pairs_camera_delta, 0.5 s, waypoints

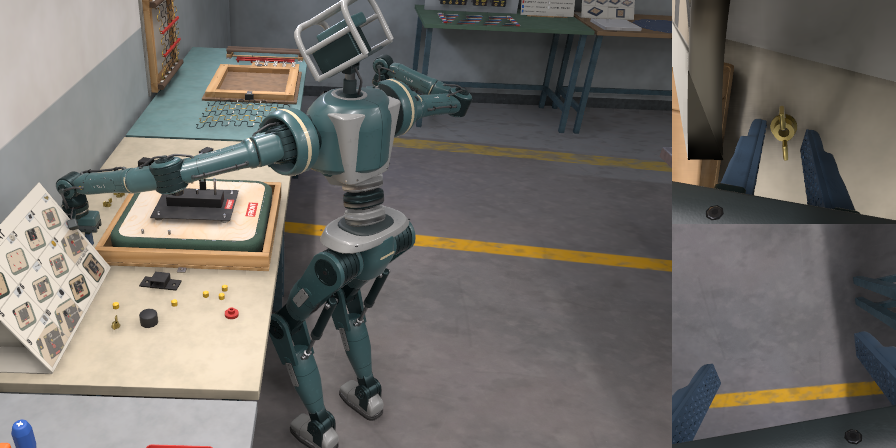R 160 -388 2380, -4 87 50, -100 -4 -2, 110. L -724 75 1832, -4 87 50, -100 -3 -3, 30. Base. Camera 1030, 4 -87 -50

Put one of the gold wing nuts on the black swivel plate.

R: position x=+0 y=+0 z=+0 | L: position x=+0 y=+3 z=+2 rotation rx=+0.1 ry=+0.0 rz=+0.1 grip=-20 | base forward=+0 left=+0 turn_left=+0.0
